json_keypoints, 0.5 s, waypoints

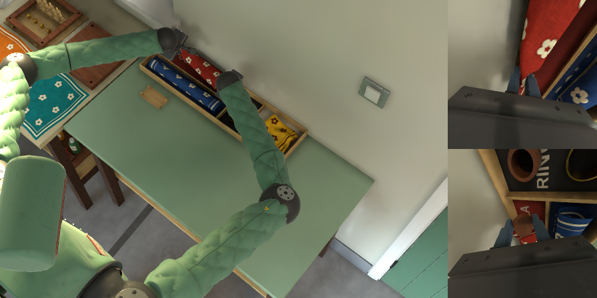R 951 175 57, 43 31 -85, -89 -1 -45, 39. L 971 438 51, 49 17 -85, -87 0 -50, 12. Base. Camera 16 -562 1809, 36 30 -88, 64 -77 0
{"right": {"points": [899.9, 138.0, 159.4, 977.4, 175.0, 70.5, 924.3, 174.5, 43.8]}, "left": {"points": [912.0, 417.1, 153.1, 957.2, 437.5, 42.7, 985.0, 437.5, 58.7]}, "base": [0.0, 0.0, 0.000]}

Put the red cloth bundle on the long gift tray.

{"right": {"points": [896.2, 137.7, 146.8, 957.0, 175.0, 49.8, 938.8, 174.7, 40.5]}, "left": {"points": [909.1, 417.0, 141.8, 955.2, 436.8, 31.8, 980.9, 436.7, 46.5]}}
